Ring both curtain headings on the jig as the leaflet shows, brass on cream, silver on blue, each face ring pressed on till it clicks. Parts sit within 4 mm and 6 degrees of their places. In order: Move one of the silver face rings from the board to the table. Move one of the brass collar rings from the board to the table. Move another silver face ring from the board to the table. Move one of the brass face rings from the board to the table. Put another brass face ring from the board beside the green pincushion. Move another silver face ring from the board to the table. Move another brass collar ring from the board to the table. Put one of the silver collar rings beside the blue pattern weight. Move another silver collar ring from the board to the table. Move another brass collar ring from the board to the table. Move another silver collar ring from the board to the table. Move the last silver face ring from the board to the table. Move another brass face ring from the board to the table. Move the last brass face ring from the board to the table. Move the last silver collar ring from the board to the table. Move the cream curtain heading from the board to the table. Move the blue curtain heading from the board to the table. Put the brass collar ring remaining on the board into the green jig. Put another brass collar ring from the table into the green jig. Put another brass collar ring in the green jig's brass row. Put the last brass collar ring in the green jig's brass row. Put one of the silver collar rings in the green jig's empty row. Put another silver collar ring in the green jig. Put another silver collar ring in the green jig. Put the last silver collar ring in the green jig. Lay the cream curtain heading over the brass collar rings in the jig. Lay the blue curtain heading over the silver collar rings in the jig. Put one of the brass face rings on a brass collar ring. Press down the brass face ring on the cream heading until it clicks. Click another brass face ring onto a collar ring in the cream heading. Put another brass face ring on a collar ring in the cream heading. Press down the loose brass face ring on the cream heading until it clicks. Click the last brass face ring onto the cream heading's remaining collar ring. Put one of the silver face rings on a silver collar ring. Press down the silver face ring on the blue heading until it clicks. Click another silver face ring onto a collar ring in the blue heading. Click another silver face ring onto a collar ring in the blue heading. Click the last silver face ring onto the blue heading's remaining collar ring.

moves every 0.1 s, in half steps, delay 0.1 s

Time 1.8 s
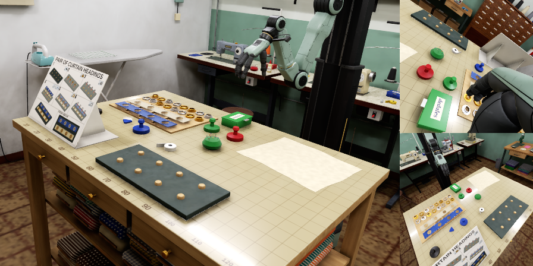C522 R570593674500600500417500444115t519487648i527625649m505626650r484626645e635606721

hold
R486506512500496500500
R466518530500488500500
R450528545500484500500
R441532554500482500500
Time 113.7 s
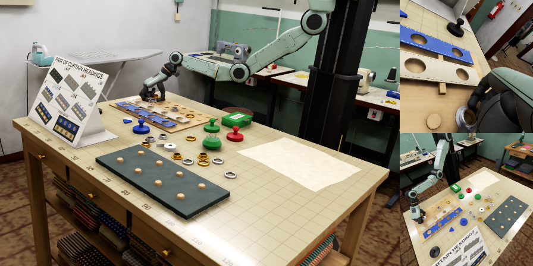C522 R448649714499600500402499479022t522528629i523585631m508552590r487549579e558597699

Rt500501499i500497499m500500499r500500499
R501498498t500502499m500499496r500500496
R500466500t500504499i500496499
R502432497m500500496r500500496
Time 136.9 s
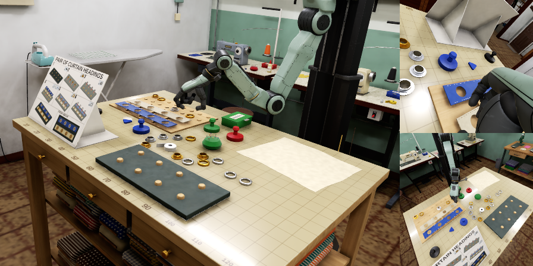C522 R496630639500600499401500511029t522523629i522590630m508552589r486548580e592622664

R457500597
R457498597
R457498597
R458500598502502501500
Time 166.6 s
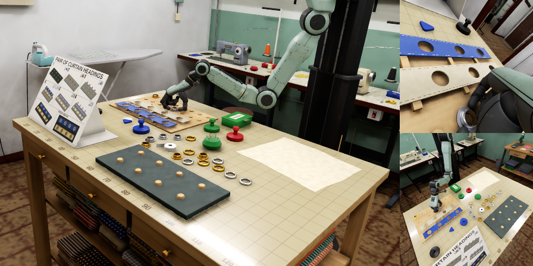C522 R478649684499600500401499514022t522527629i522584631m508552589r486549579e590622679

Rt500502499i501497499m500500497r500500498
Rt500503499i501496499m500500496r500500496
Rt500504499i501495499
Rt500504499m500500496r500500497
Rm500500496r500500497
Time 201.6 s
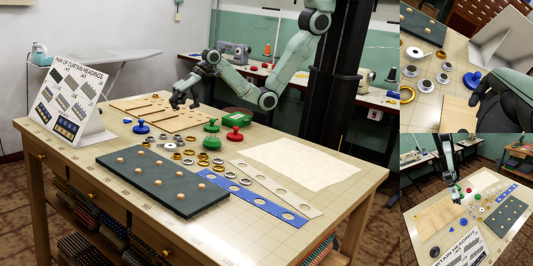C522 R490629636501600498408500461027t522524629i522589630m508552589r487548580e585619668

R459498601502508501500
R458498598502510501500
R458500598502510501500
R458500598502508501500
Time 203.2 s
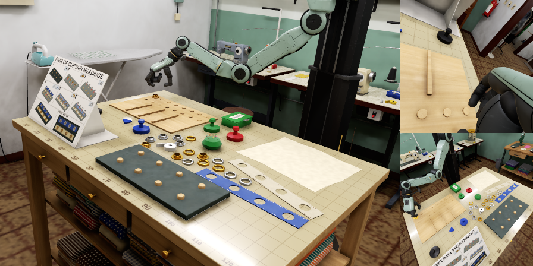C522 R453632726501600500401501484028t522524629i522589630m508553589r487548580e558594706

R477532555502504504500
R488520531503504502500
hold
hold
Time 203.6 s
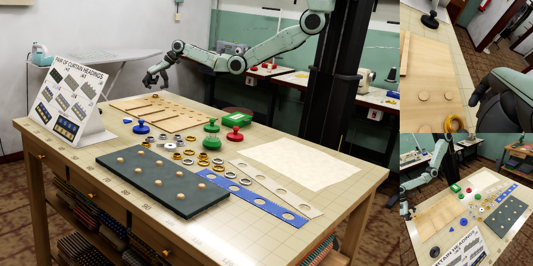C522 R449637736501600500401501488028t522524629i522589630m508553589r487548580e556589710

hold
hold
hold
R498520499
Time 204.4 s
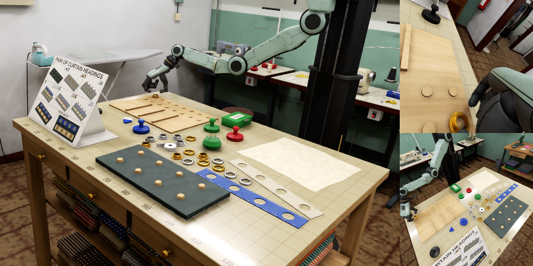C522 R449646736501600500401501488028t522524629i522589630m508553589r487548580e556590709

R500522500
R500512500499500502500
hold
hold
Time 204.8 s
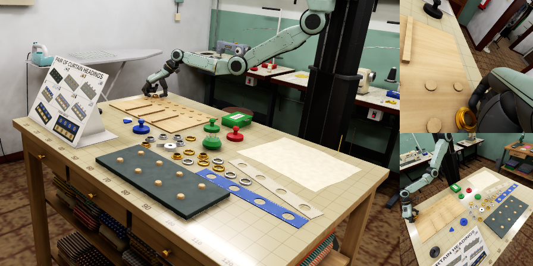C522 R448649736500600500401500488027t522524629i522588630m508553589r487548580e557590710

Rt500502500i500499500
Rt500505500i500495500
hold
Rt500504500i500495500
Rt500498500i500499500
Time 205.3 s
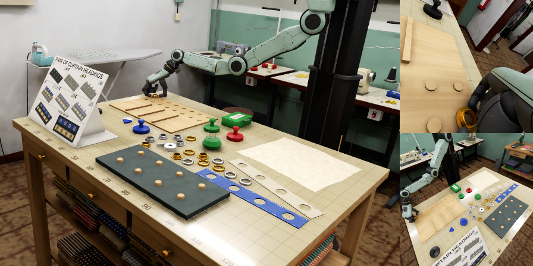C522 R449649736500600500401500488022t522528629i522585630m508553589r487548580e557590710

Rt500500499i500499500r500500499
Rt500502499i500497499m500500496r500500497
Rr500500496
Rt500504499i500497499m500500496
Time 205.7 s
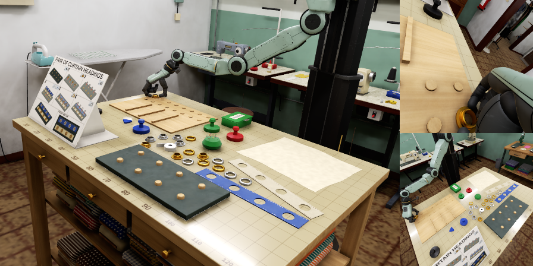C522 R449649736500600500401500488022t522527628i523584630m508553587r487548578e557590710

Ri501496499m500500496r500500497
Rt501504499i501495499m500500496r500500497
Rm500500496r500500497
Rm500500496r500501497
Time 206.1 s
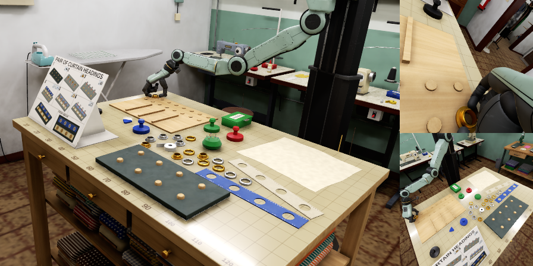C522 R449649736500600500401500488021t522528629i523584630m508553582r487548574e557590710

Rm500500496r500501497
R501492498e500490500
R501474498m500501497r500501497e500474500
R500458500e500462500
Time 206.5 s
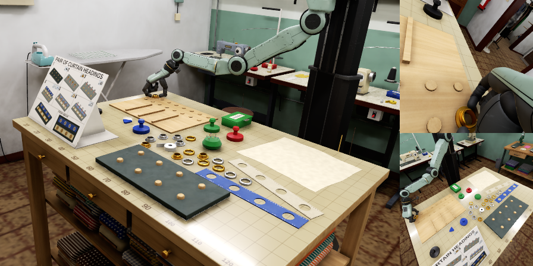C522 R449646736500600500401500487022t523528629i523584630m508553577r487550570e557588709

R500452500e500458500
R500454500r500502499e500458500
R500466500e500458500
R500484500e500474500
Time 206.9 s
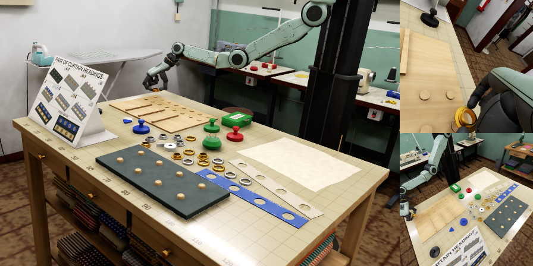C522 R449637736500600500401500488022t523528629i523584630m508554576r486552568e557578709

R500496500
hold
hold
hold
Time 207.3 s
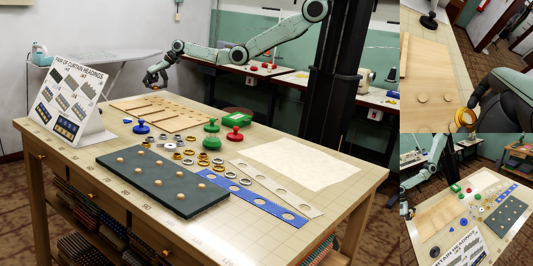C522 R449637736500600500401500488022t523528629i523584630m508554576r486552568e557577709

R505462496
R510430490500498500500
R526436472500492500500
R542456456500488497500
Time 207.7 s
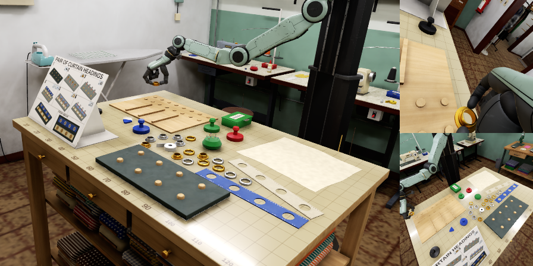C522 R450627734499600500401499486022t523528629i523584630m508554576r486552568e559581708

R553470444500486497500
R564482433498484499500
R571494426498482499500
R575498424500482497500
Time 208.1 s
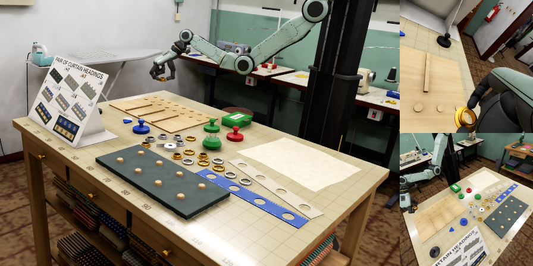C522 R463621721499600500403499475022t523528629i523584630m508554576r486552568e569593701

R576498422500480497500
R574498422497480498500
R574498422498480496500
R575496424500480497500
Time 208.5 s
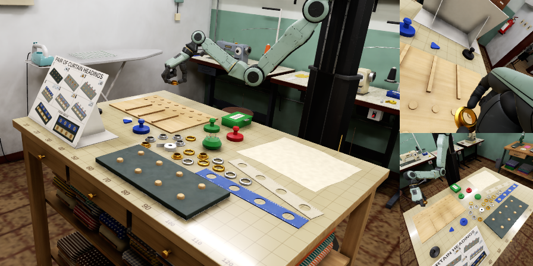C522 R479621704499600501408499462022t523528629i523584630m508554576r486552568e580603694

R576496422498480499500
R575498421497482498500
R574498422498482496500
R575496424500480497500
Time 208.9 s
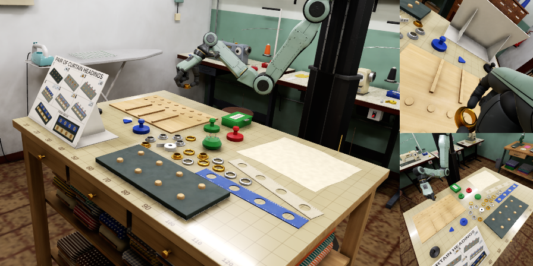C522 R496620687499600500414499449022t523528629i523584630m508554576r486552568e591609687

R575496424500480497500
R576498422498480496500
R574496422497480498500
R574496422498480499500
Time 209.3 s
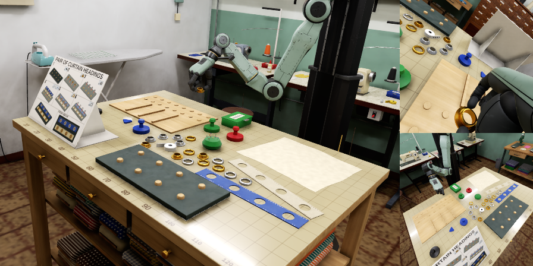C522 R512619670499600501422500437022t523528629i523584630m508554576r486552568e602614681

R576498422500480497500
R575498424500482497500t499504499
R575496424498482499500
R575496424498480499500
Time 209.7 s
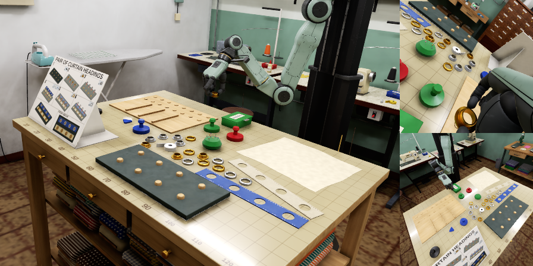C522 R531618651499600501433500426022t522528629i523584630m508554576r486552568e613616676

R574496422497480498500
R574496422497480498500
R575496424498480499500
R576496422498482499500
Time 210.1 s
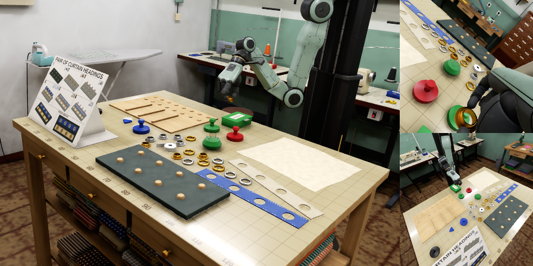C522 R547617634499600501445500416022t522528629i523584630m508554576r486552568e622618674

R576496422498482499500
R575496424498480499500
R575498424497480498500
R574496422497480498500
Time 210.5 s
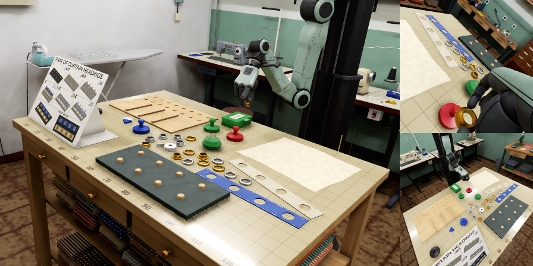C522 R562616619499600501456500410022t522528629i523584630m508554576r486552568e628618674

R574496422498480499500
R575496424498482499500
R576496422497482498500
R575496424497480498500
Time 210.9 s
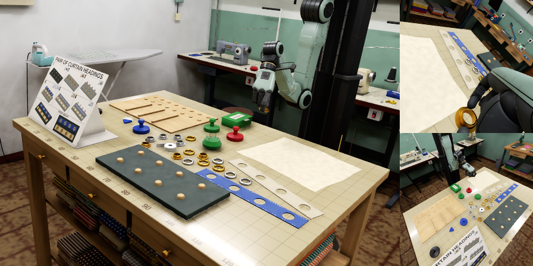C522 R580615600499600501471501404022t522528629i523584630m508554576r486552568e628618673

R575496424498480499500
R574496422498480499500
R575496424497480498500
R576494422497482498500
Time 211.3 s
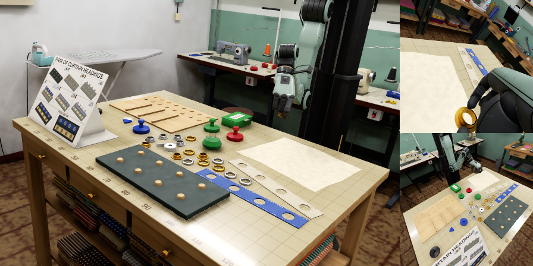C522 R597614583499600501485501401022t522528629i523584630m508554576r486552568e626617666

R575494424498482499500
R575496424498480499500
R575496421498480496500
R576496422498480496500
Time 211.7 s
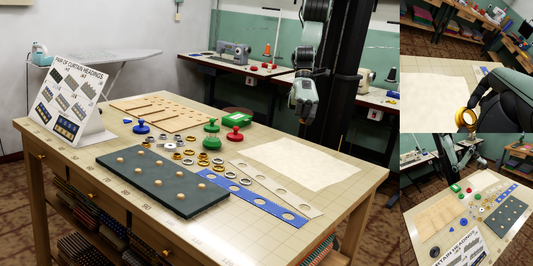C522 R611614568499600501498501400022t522528629i523584630m508554576r486552568e625616655

R575496424498482499500
R575494424498482499500
R569494429497482498500
R558496441497484498500
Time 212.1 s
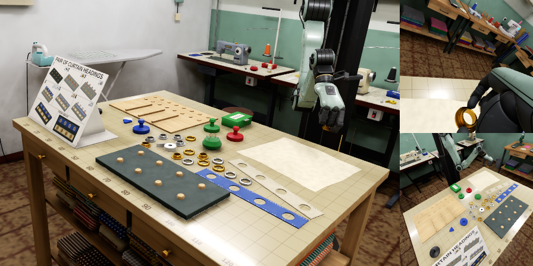C522 R629613549500600501513501401022t522528629i523584630m508554576r486552568e627612642

R541498458498490499500
R520498480
hold
hold
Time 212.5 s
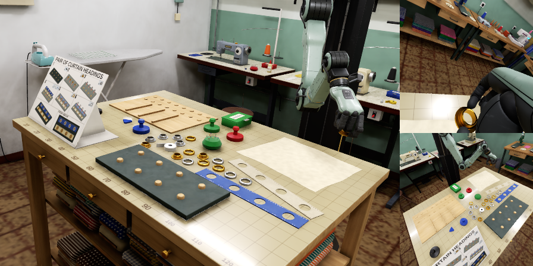C522 R635612543500600501518501402022t522528629i523584630m508554576r486552568e629610637

hold
R500500500498498499500
R503500500 B500500499
B500500497
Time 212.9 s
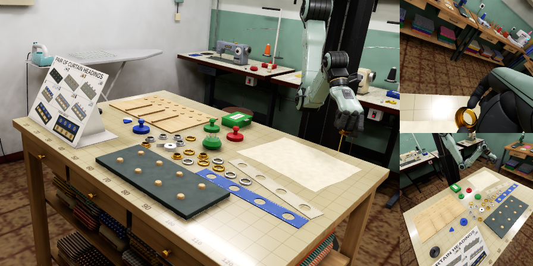C522 R635612543500600500518500402022t522528629i523584630m508554576r486552568e629610638

R503500500 B499500496
R503500500 B499500494
R506500499 B499500493
R508500499500498500500 B499500491
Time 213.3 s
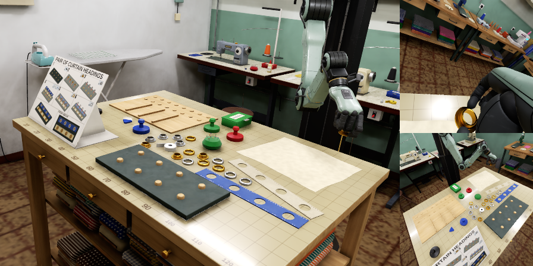C522 R634612544500600500517500401022t522528629i523584630m508554576r486552568e628610638

R510500497500496500500 B499500490
R512498497500496500500 B498500489
R515498496500496500500 B498500488
R520500497500496500500 B498500487
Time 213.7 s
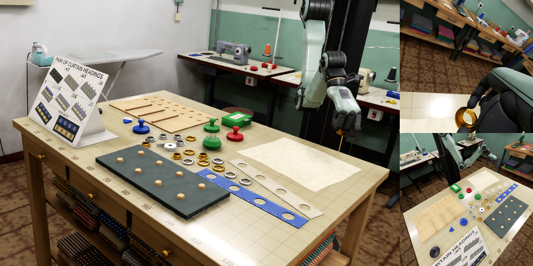C522 R632612544500600500517500401022t522528629i523584630m508554576r486552568e628610638

R521500495500496500500 B498500486
R521500495500494500500 B498500485
R522500496500494500500 B498500483
R524500495500494500500 B497500482
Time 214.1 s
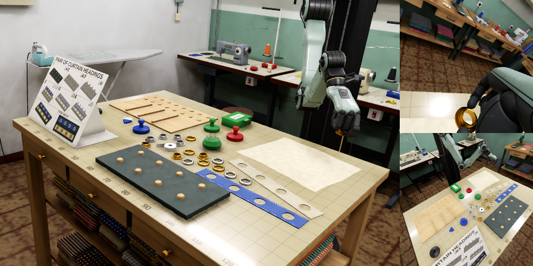C522 R631612544500600500516500401022t522528629i523584630m508554576r486552568e628610639

R526500494500494500500 B497500481
R529500494500494500500 B497500481
R532500494498492499500 B497500480
R532500494498492499500 B497500479
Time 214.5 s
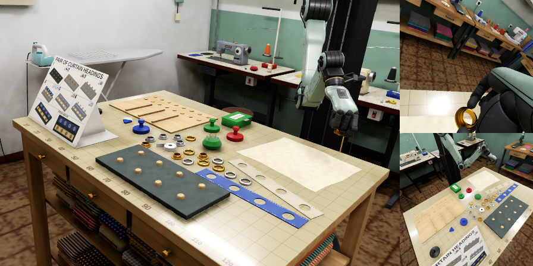C522 R630612544500600500515500401022t522528629i523584630m508554576r486552568e628609639

R532498494500492500500 B497500478
R535498493500492500500 B497500478
R536500491500492500500 B497500478
R537500493500492500500 B497500477
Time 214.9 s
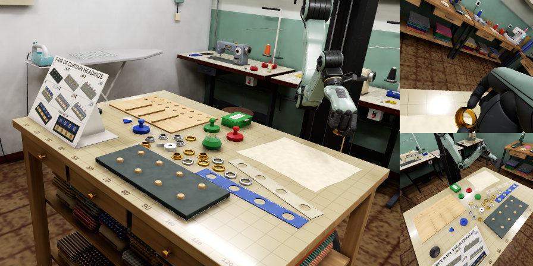C522 R629612544500600500514500401022t522528629i523584630m508554576r486552568e629609640

R537500493500492497500 B497500476
R537500493500490497500t501504498i500496499 B496500476
R537498493500490500500 B496500476
R540498492500490500500 B497500476
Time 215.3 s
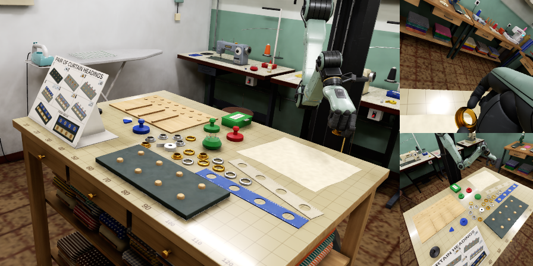C522 R629612544500600500514500401022t523528629i523584631m508554576r486552568e629608640

R541500491500490500500 B497500476
R539500491500492500500 B496500476
R540500492498492499500 B496500476
R540500492498490499500 B497500477
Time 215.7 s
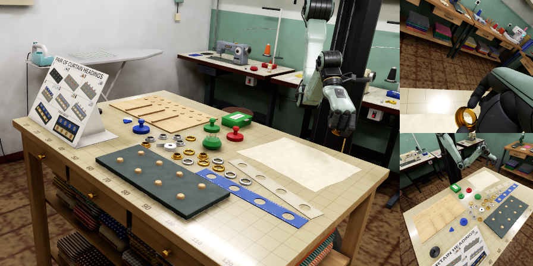C522 R628612544500600500514500401022t523528629i522584631m508554576r486552568e630607641

R540500492500490500500 B497500477
R539500491500490500500 B497500477
R537500493500492500500 B497500478
R539500494500492500500 B497500478
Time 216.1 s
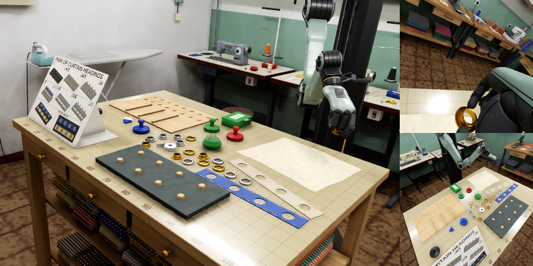C522 R628612544500600500514500401022t523528629i522584631m508554576r486552568e630607641

R537500493498490499500 B497500478
R537498493500490497500 B497500479
R536498491501492498500 B497500481
R536500491500492500500 B497500481
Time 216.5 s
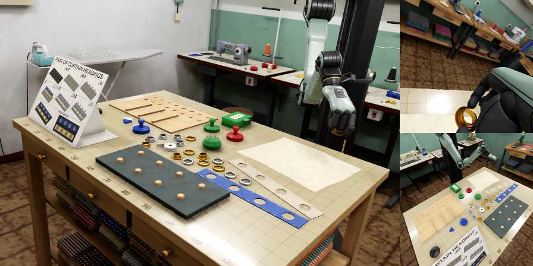C522 R629612545500600500514500401022t523528629i522584631m508554576r486552568e631606641

R535500493500492500500 B497500482
R532500494500494500500 B497500483
R532498494498494499500 B498500484
R529498494498492499500 B498500485
